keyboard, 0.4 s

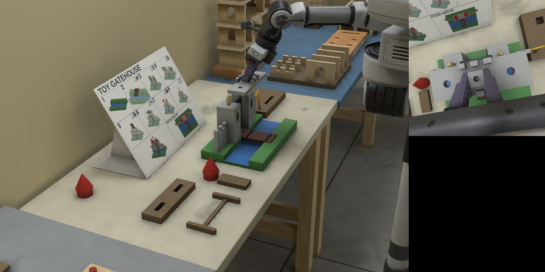R 113 608 1606, -39 89 21, 45 -1 89, 23. Base. Camera 839, -2 45 89, 100 4 0

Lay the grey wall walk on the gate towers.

> a10 w5 x11
